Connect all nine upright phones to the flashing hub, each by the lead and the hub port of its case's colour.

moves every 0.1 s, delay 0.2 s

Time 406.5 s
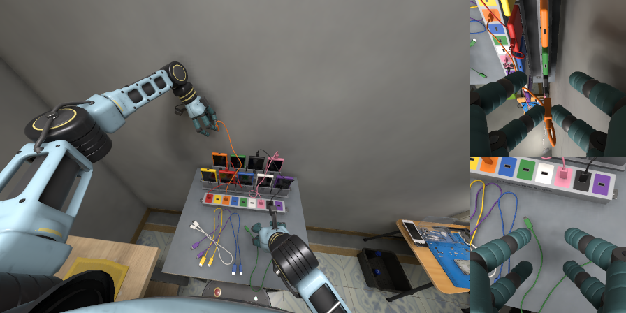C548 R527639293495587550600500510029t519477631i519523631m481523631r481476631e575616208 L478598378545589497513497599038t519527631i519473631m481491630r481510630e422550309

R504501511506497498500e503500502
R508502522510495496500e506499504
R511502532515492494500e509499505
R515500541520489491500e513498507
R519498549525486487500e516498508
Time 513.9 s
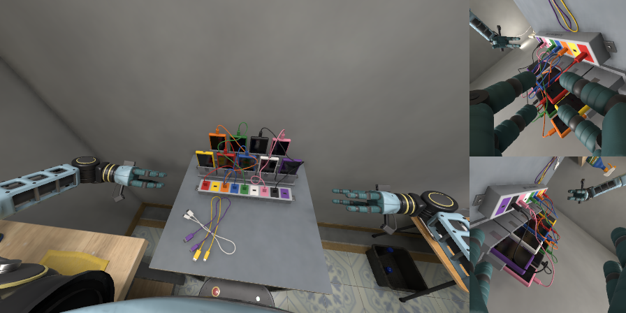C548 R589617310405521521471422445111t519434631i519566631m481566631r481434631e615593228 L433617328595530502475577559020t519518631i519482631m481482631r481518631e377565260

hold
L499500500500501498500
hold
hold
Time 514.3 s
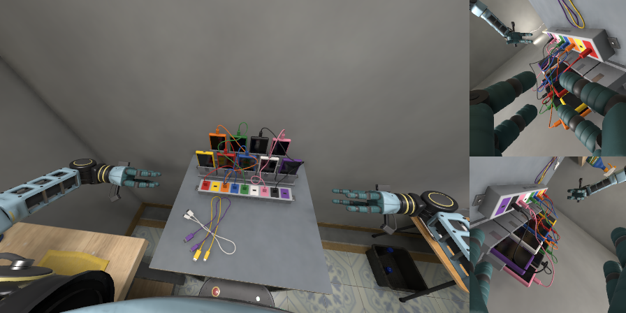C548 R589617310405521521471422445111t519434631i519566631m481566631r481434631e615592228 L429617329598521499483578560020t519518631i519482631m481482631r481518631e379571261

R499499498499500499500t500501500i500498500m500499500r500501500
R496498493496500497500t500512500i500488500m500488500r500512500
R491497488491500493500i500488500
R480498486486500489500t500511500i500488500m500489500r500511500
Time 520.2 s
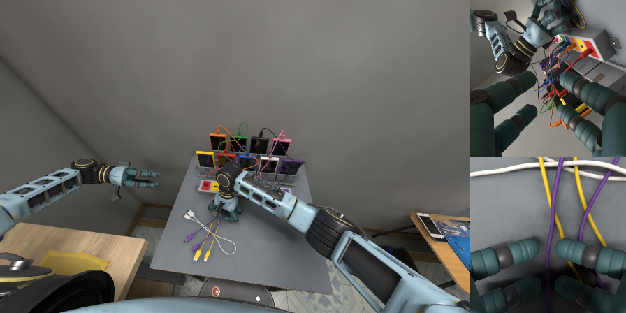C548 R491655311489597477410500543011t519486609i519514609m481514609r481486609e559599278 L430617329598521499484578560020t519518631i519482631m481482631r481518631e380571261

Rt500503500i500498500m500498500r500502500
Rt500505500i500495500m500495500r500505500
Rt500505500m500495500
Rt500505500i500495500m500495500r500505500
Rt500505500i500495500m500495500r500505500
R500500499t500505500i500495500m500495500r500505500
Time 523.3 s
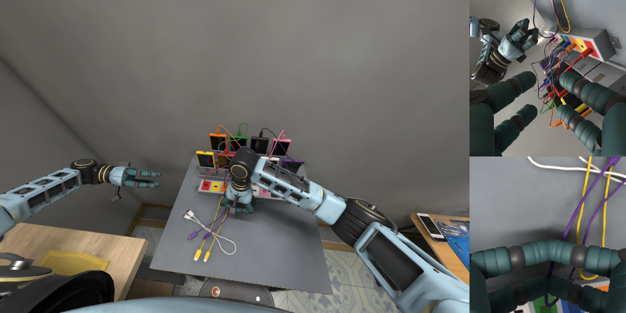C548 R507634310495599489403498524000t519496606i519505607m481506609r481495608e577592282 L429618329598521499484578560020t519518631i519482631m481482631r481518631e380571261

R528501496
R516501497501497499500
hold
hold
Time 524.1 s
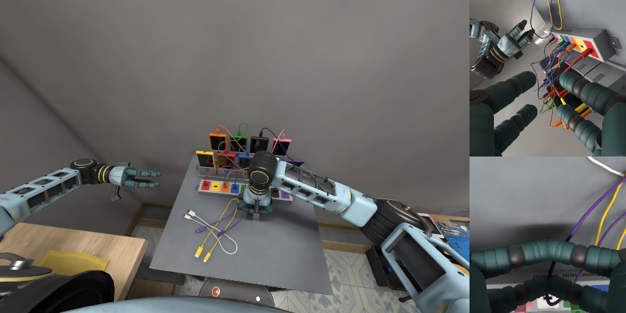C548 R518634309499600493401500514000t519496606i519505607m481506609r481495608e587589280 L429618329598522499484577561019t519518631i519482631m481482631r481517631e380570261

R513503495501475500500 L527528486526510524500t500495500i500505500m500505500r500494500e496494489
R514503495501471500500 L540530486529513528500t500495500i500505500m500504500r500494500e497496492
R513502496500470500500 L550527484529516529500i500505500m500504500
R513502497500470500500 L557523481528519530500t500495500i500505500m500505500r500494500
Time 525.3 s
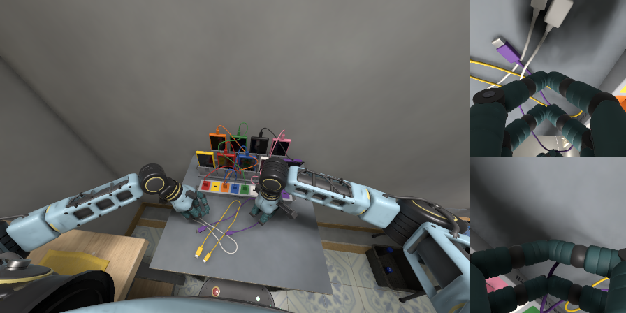C548 R529637306506600495432500427000t519496606i519505607m481506609r481495608e596583278 L475639307540592497515496599000t519506631i519494631m481493631r481505631e389587268

L523507470508532529500t500497498i500506497r500495497
L511513475505525523500
L503517481503517516500i500505497
L499515489501509509500t500497499
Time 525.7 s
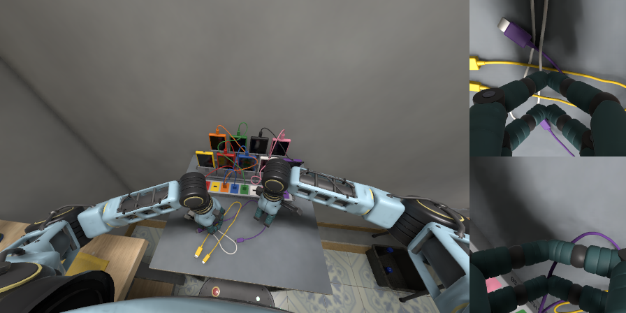C548 R531638306506600494440499420000t519496606i519505607m481506609r481495608e597582278 L484641298508600500550497586000t519506631i519494631m481492631r481505631e406596281

Li500505498r500495498
R500500499 L499503498i500505498
hold
Lt500498499m500504498
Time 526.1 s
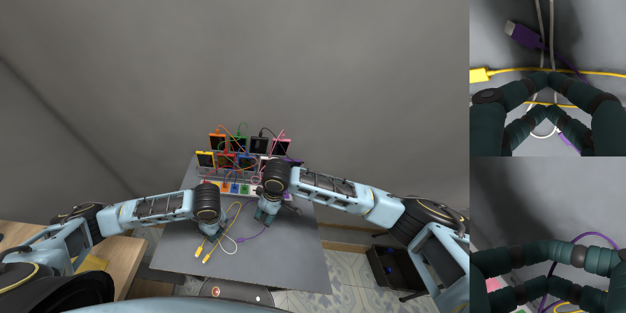C548 R531638306506600494440499420000t519496606i519505607m481506609r481495608e597582278 L484645295500600500557500582000t519506631i519493631m481493631r481505631e409598282

hold
Lr500495498
Li500504498r500496498
L500500499500497500500t500502500i500500499m500500499r500500499
L500501498500494500500t500508500i500493500m500493500r500508500
L500502497500490500500t500512500i500488500m500489500r500513500
L500503496500487500500r500512500
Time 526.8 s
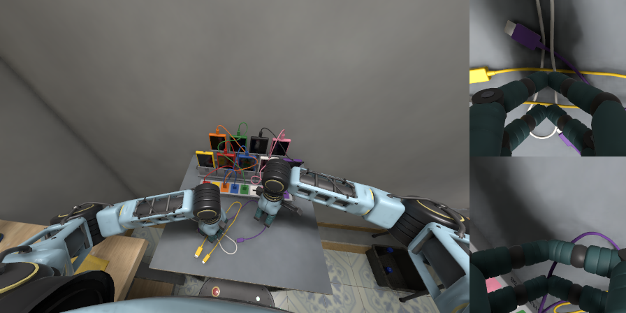C548 R531638306506600494440499420000t519496606i519505607m481506609r481495608e597582278 L483645295500600500556500583000t519507631i519493631m481492631r481506631e409598281

L500503496500485500500
L500503496500485500500
L500502497500487500500r500501500
L500502497500490500500
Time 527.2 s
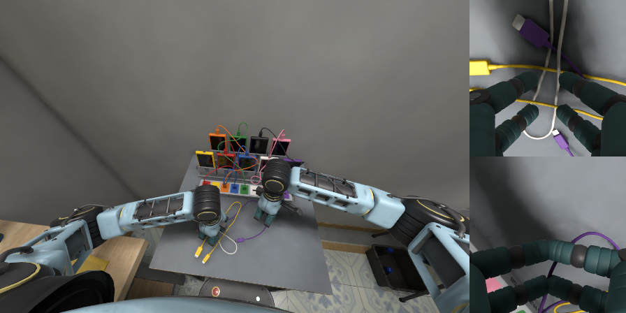C548 R531638306506600494440499420000t519496606i519505607m481506609r481495608e597582278 L483646294500600500543500590020t519518631i519482631m481482631r481518631e409599280

L500501497500494500500
Lt500499500i500501500m500501500r500499500
hold
hold
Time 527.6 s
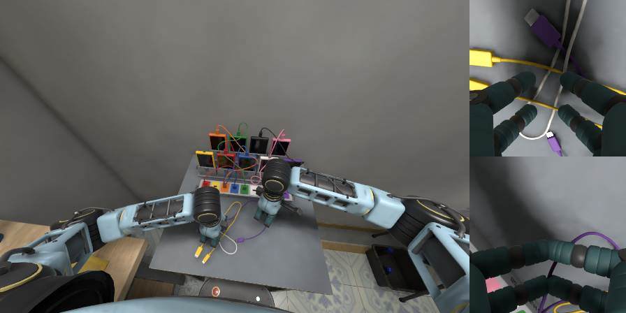C548 R531638306506600494440499420000t519496606i519505607m481506609r481495608e597582278 L483647294500600500532500595021t519519631i519481631m481481631r481518631e409600279

hold
hold
hold
L501499499
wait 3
L500500499
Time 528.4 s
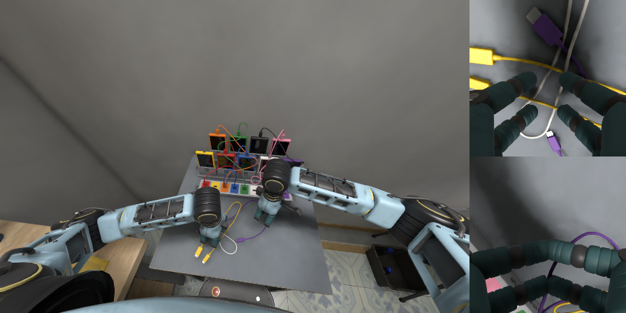C548 R531638306506600494440499420000t519496606i519505607m481506609r481495608e597582278 L484647293500600500532500595019t519518631i519482631m481482631r481518631e409600279

L500502500
L500505500
L500507500
L500507499
L500506499
L500505499
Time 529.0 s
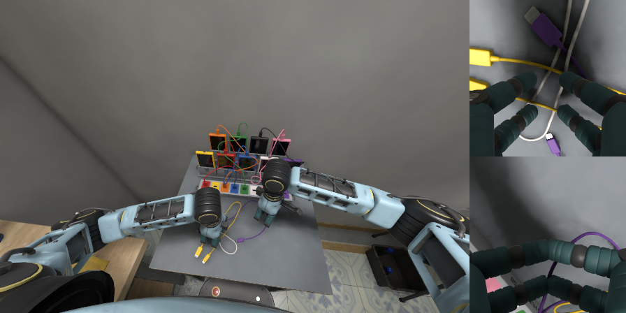C548 R531638306506600494440499420000t519496606i519505607m481506609r481495608e597582278 L484648294500600500532501595019t519518631i519482631m481482631r481518631e409601279

L500505499
L500504499
L500503499
L500500499
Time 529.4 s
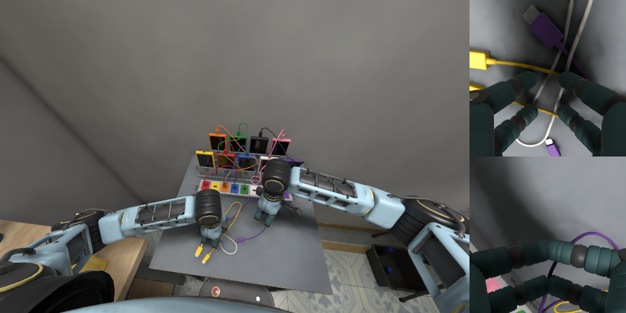C548 R531638306506600494440499420000t519496606i519505607m481506609r481495608e597582278 L484650294500600500532500595019t519517631i519482631m481483631r481518631e409601278

hold
hold
L500500499
hold
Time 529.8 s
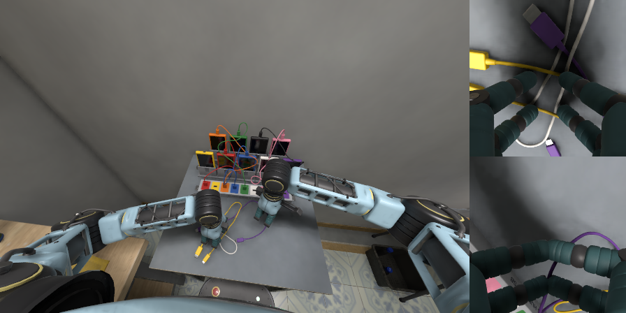C548 R531638306506600494440499420000t519496606i519505607m481506609r481495608e597582278 L484650294500600500532500595019t519517631i519482631m481483631r481518631e409601278

Lt500500501m500500501
hold
hold
hold
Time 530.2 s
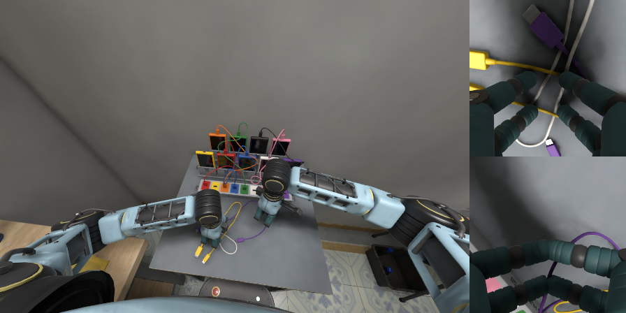C548 R531638306506600494440499420000t519496606i519505607m481506609r481495608e597582278 L484650294500600500532500595019t519517631i519482631m481483631r481518631e409601278

Lt500501500m500499500
hold
L500501499
L500502499
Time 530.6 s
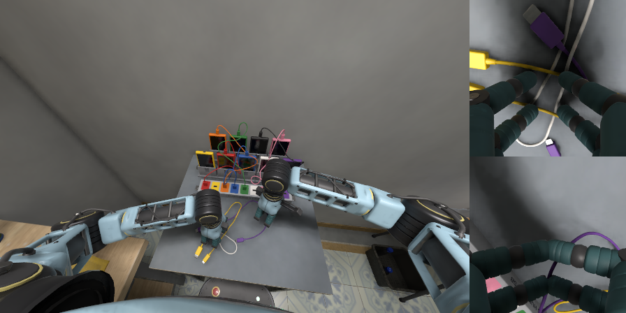C548 R531638306506600494440499420000t519496606i519505607m481506609r481495608e597582278 L484650294500600500532500595019t519517632i519482631m481483631r481518631e409601278

R504503498500499500500
R509508496500498500500 Lt500501500
R518514494500495500500
R525518492500492500500
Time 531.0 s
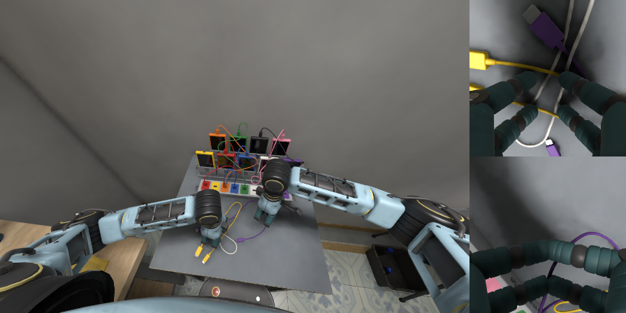C548 R531638306506600494440499420000t519496606i519505607m481506609r481495608e598582277 L484650294500600500532500595019t519517631i519482631m481483631r481518631e409601278

R532519491500490500500
R535519490500489500500
R537516489500489500500
R538514490501490500500
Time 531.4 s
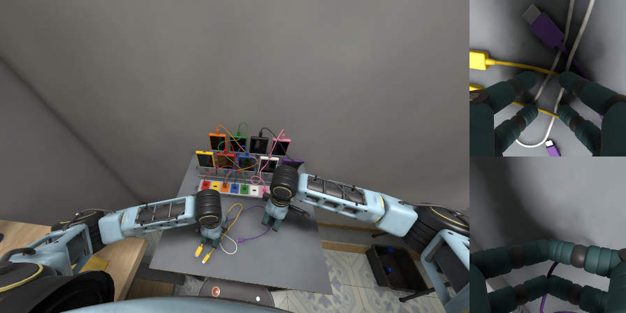C548 R540644304507600495448499415000t519496606i519505607m481506609r481495608e605582271 L484650294500600500532500595019t519518631i519482631m481483631r481518631e409601278

R539511490500491500500
R539510489500492500500
R534507490500494500500
R528505492500496500500
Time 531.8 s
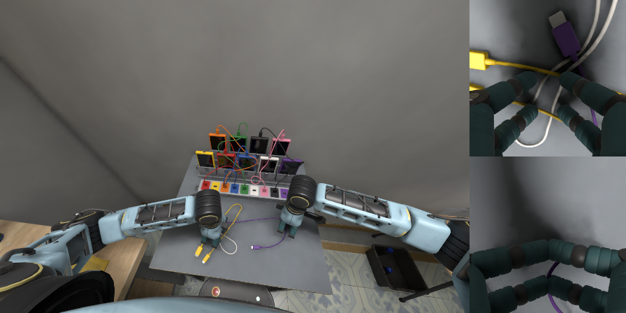C548 R553649301507600496458499409000t519496606i519505607m481506609r481495608e613579262 L484650294500600500532500595020t518518631i519482631m481483631r481518631e409601279

R518503495 Lt501499499m500499501
Lt501498499
hold
R500499499
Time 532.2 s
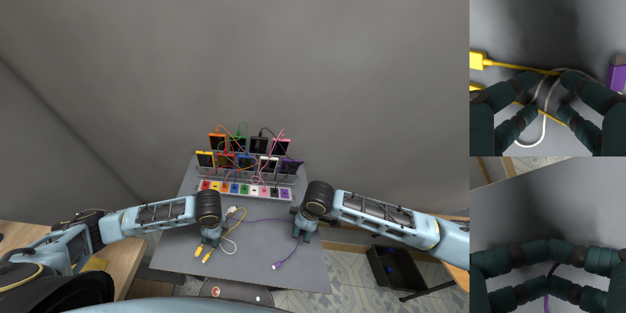C548 R561651298507600496462499407000t519496606i519505607m481506609r481495608e617576257 L484650294500600500532500595020t519519631i519482631m481483631r481518631e409601279

Lt500499500
hold
hold
hold
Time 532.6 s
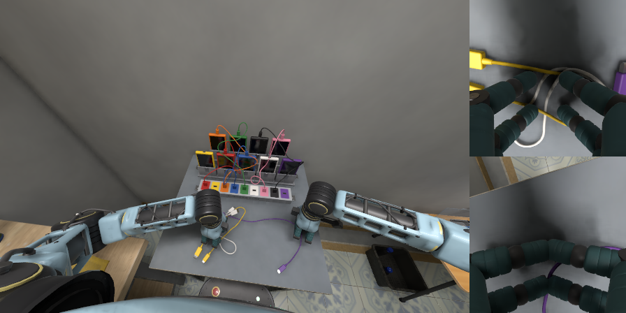C548 R562651298507600496462499407000t519496606i519505607m481506609r481495608e617576257 L484650294500600499532501595019t519517631i519482631m481483631r481518631e409601279

R498500500
Lt499500500
Lt499500501
hold
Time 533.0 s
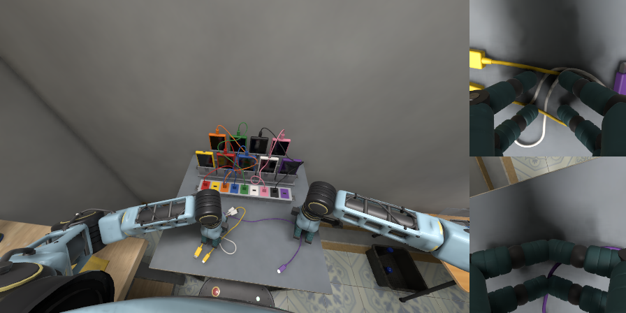C548 R562651298507600496462499407000t519496606i519505607m481506609r481495608e617576257 L484650294500600499532501595019t519517631i519482631m481483631r481518631e409601279

Lm500498500
hold
hold
R505499499
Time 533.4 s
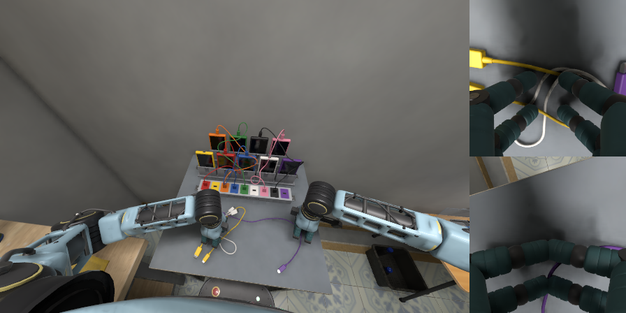C548 R561651298507600496462499407000t519496606i519505607m481506609r481495608e617577257 L484650294500600500532500595019t518517631i519482631m481482631r481518631e409601279

R512499499 Lm500498501
R522500498
R530500498
R534500498
R536500499
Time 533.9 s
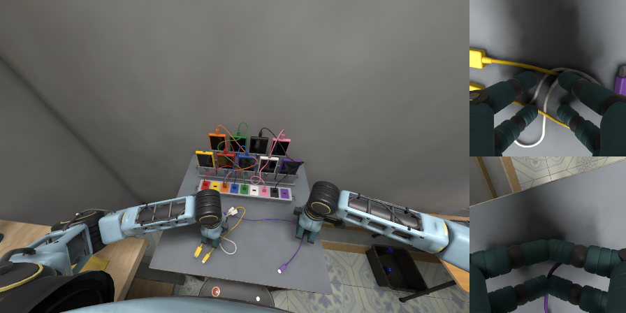C548 R566651298507600496462499407000t519496606i519505607m481506609r481495608e620574253 L484650294500600500532500595018t518517631i519482631m481482631r481518631e409601278

R536500499 Lt501501499
R536500499
R536500498
R535500498
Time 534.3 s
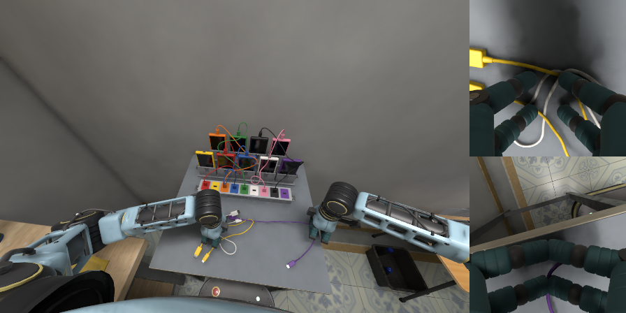C548 R578651298507600496462499407000t519496606i519505607m481506609r481495608e623570246 L484650294500600500532500595019t518518631i519482631m481482631r481518631e409601279

R535500498
R535500499
R530500499
R524499499
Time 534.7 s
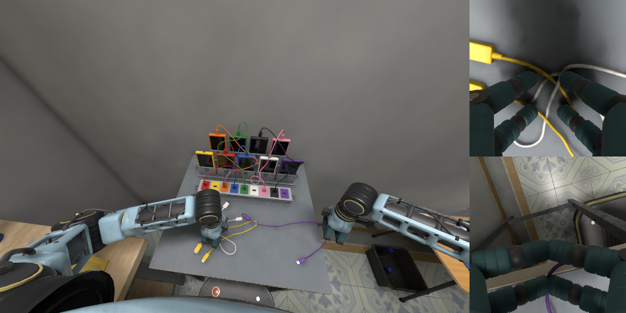C548 R590651298507600496462499407000t519496606i519505607m481506609r481495608e626566241 L484650294500600500532500595020t519518631i519482631m481482631r481518631e409601279

R513499499
R506499499
hold
hold
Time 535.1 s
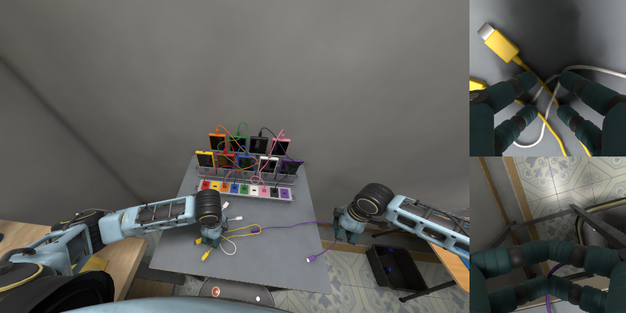C548 R598651298507600496462499407000t519496606i519505607m481506609r481495608e626564238 L484650294500600499532501595019t519518631i519482631m481482631r481518631e409601279

Lm500498501
hold
hold
R498489499
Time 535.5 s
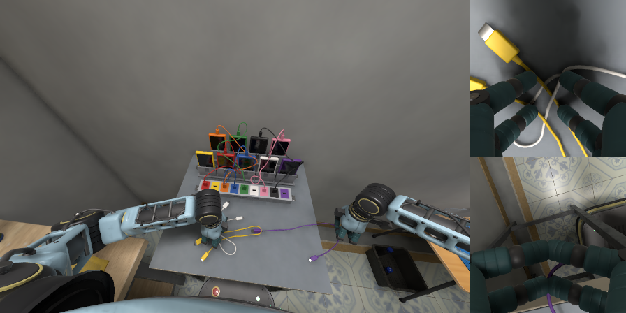C548 R598651298507600496462499407000t519496606i519505607m481506609r481495608e626564238 L484650294500600499532501595019t519518631i519482631m481482631r481518631e409601279

R496478499 Lm500499501
R493465498500500503500
R490457498500500508500
R486453498500499513500 Lm500498501
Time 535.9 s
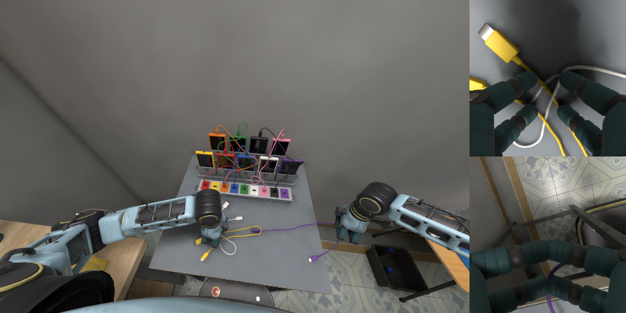C548 R597647297507600496463499407000t519496606i519505607m481506609r481495608e627562237 L484650294500600499532501595019t519518631i519482631m481482631r481518631e409601279

R484451498500499516500
R482451498500500518500
R481452499500500519500
R480453499499500521500
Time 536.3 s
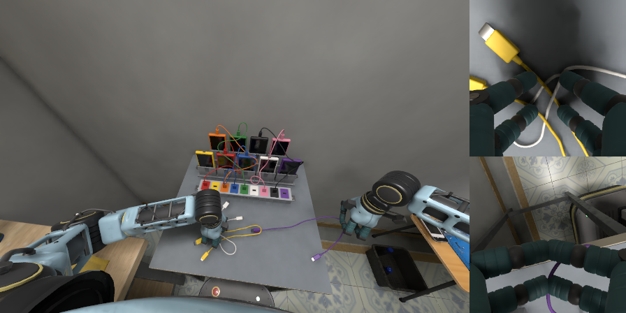C548 R593632297493600496464494407000t519496606i519505607m481506609r481495608e628557231 L484650294500600499532501595019t519518631i519482631m481483631r481518631e409601279

R478453499499500521500
R477453499500500522500
R476454499500500522500
R475454499500500522500
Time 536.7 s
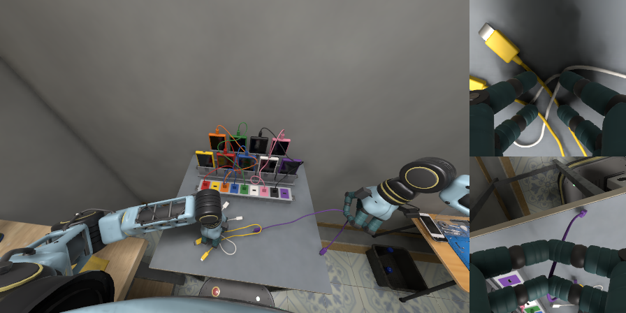C548 R586616297471596496466486407000t519496606i519505607m481506609r481495608e628553227 L484650294500600499532501595019t519518631i519482631m481483631r481518631e409601279

R474455499500500521500
R474456499500500520500
R473456499500500520500
R472457499500500519500
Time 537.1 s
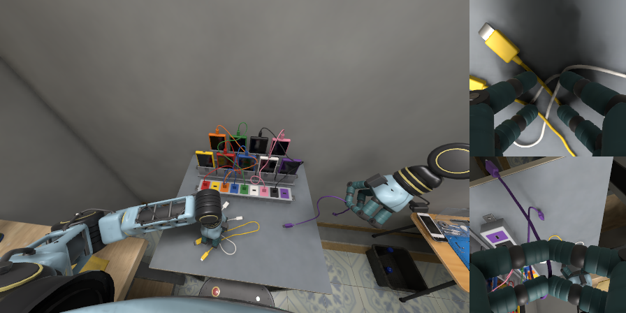C548 R577601297449586497470478407000t519496606i519505607m481506609r481495608e628551225 L484650294500600499532501595019t519518631i519482631m481483631r481518631e409601279

R470457499500500518500
R469458499500500517500
R469460499500500515500
R474467499500500512500
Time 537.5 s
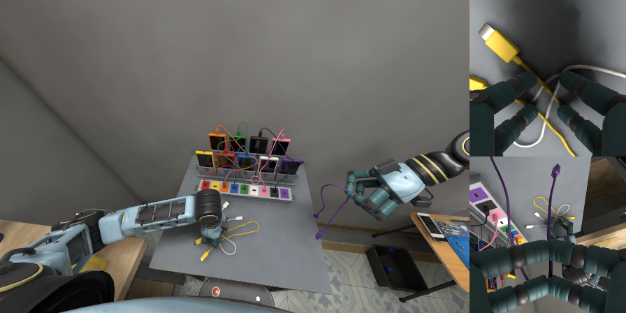C548 R568587296433574497475473407000t519496606i519505607m481506609r481495608e628551226 L484650294500600499532501595019t519518631i519482631m481483631r481518631e409601279

R480475499500500509500
R488486499
hold
R497498499
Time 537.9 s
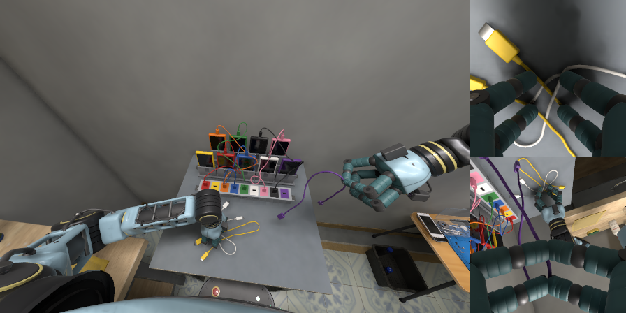C548 R560576296424565497478470407000t519496606i519505607m481506609r481495608e628551227 L484650294500600499532501595019t519518631i519482631m481483631r481518631e409601279

hold
hold
hold
hold
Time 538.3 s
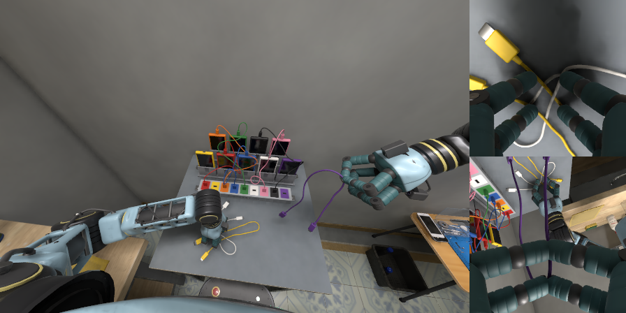C548 R559575296423563497479470407000t519496606i519505607m481506609r481495608e628551227 L484650294500600499532501595019t519518631i519482631m481483631r481518631e409601279

hold
hold
hold
hold
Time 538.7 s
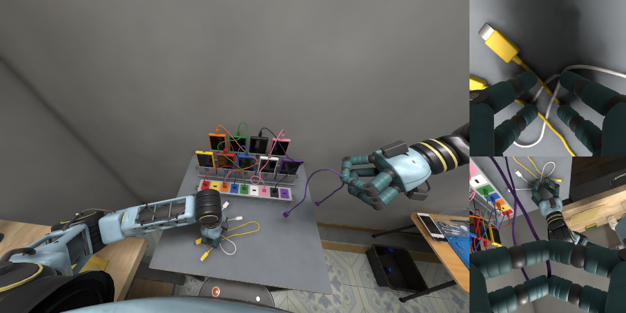C548 R559575296423563497479469407000t519496606i519505607m481506609r481495608e628551227 L484650294500600499532501595019t519518631i519482631m481483631r481518631e409601279

hold
hold
hold
hold
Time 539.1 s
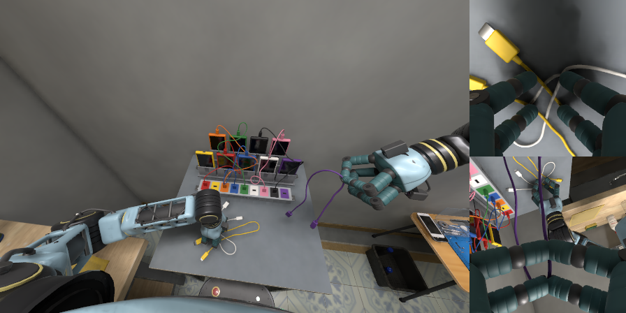C548 R559575296423563497479469407000t519496606i519505607m481506609r481495608e628551227 L484650294500600499532501595019t519518631i519482631m481483631r481518631e409601279

hold
hold
hold
hold
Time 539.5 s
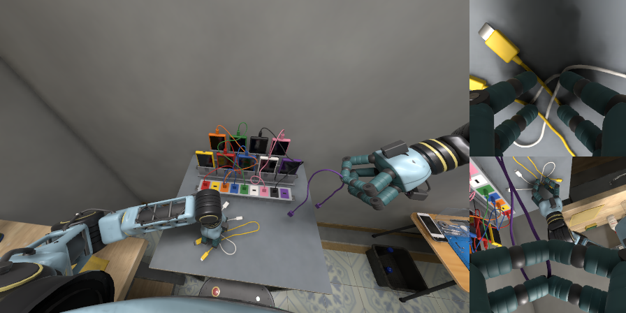C548 R559575296423563497479469407000t519496606i519505607m481506609r481495608e628551227 L484650294500600499532501595019t519518631i519482631m481483631r481518631e409601279

Lm500497500
hold
hold
hold
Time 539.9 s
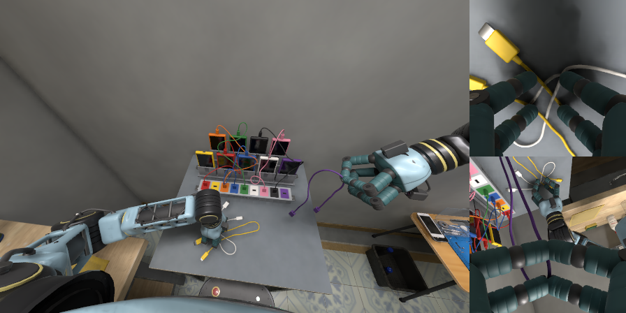C548 R559575296423563497479469407000t519496606i519505607m481506609r481495608e628551227 L484650294500600499532501595019t519518631i519482631m481482631r481518631e409601279

Lm500498501
hold
hold
hold
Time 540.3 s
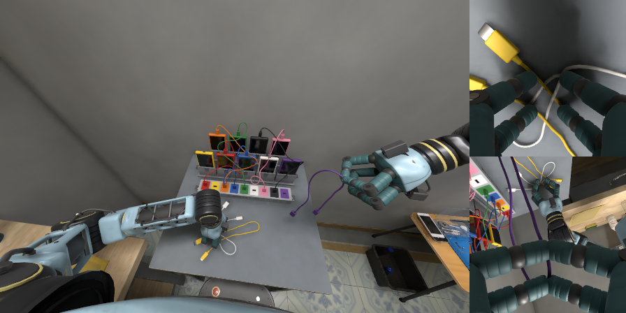C548 R559575296423563497479469407000t519496606i519505607m481506609r481495608e628551227 L484650294500600500532500595019t519518631i519482631m481482631r481518631e409601279

hold
hold
Lm500498501
Lm500498502
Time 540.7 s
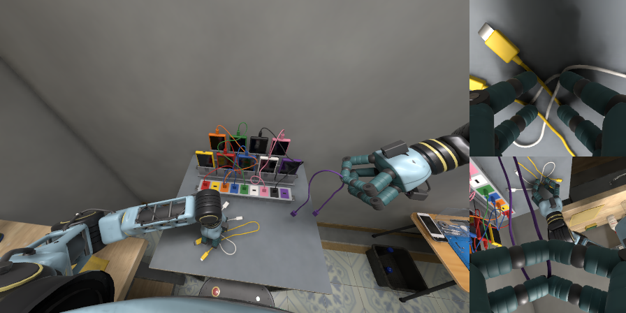C548 R559575296423563497479469407000t519496606i519505607m481506609r481495608e628551227 L484650294500600500532500595019t519518631i519482631m481482631r481518631e409601279

hold
hold
R493500495499498500500
R487501490496496500500
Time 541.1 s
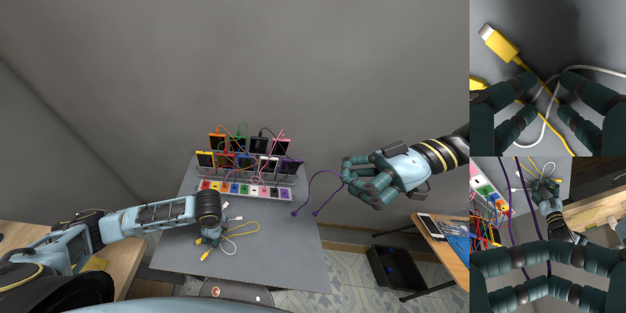C548 R559575296423563497479469407000t519496606i519505607m481506609r481495608e628551227 L484650294500600499532501595019t519518631i519482631m481483631r481518631e409601279

R479502484493494500500
R474504480490492500500
R471505478487489500500e499507525
R470505477485487499500e498508531
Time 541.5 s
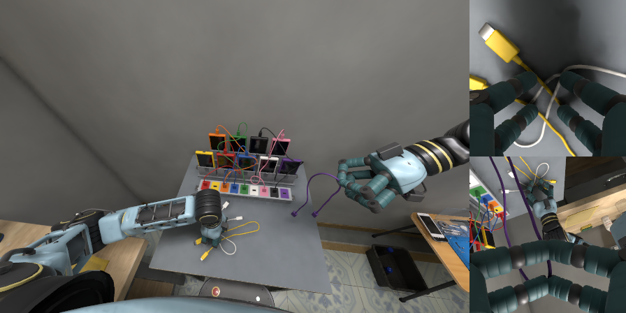C548 R555576293423563490483465408000t519496606i519505607m481506609r481495608e628552230 L484650294500600499532501595019t519518631i519482631m481483632r481518631e409601279

R469505477484486499500e496509535 Lm500497500
R469506477483486499500
R469507477483486499500
R470507477484485499500
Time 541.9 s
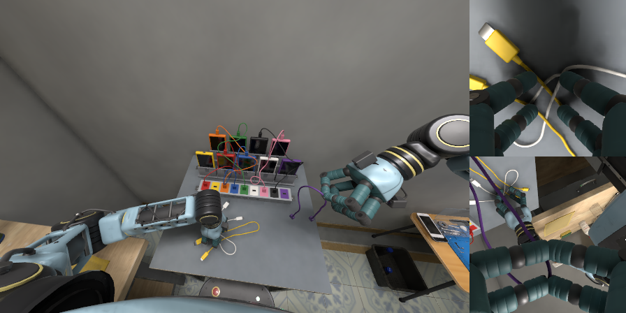C548 R545578285426560468496450414000t519496606i519505607m481506609r481495608e627556241 L484650294500600499532501595019t519518631i519482631m481482631r481518631e409601279

R469508477485486498500 Lm500498501
R469508477485487498500
R469509478487488498500
R470509479489490499500e484513530
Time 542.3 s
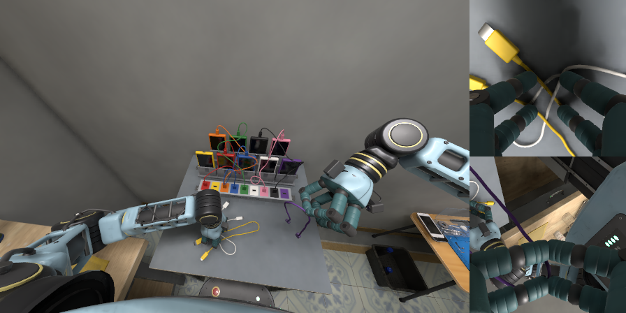C548 R535580277435553446508434425000t519496606i519505607m481506609r481495608e623560254 L484650294500600500532500595019t519518631i519482631m481482631r481518631e409601278

R475508483492493499500e487508523
R482505487495496500500
R490502493498498500500
R496501496499499500500
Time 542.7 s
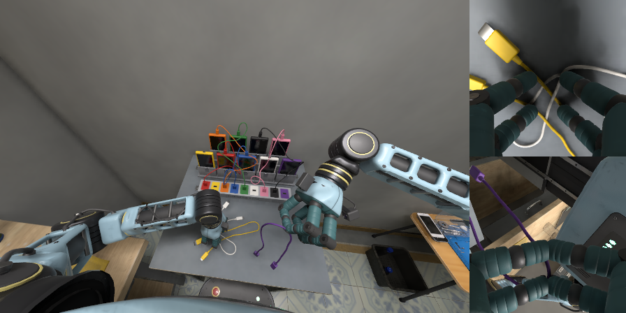C548 R526583270442546433515425436000t519496606i519505607m481506609r481495608e618564262 L484650294500600499532501595019t519518631i519482631m481482631r481518631e409601278

hold
hold
hold
hold
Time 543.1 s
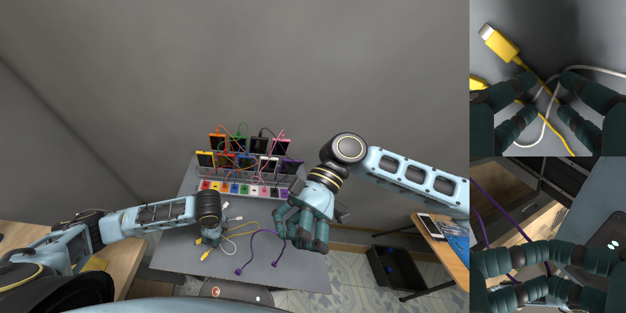C548 R524584269443545431516424437000t519496606i519505607m481506609r481495608e618564263 L484650294500600499532500595019t519518631i519482631m481482631r481518631e409601278

hold
hold
hold
hold
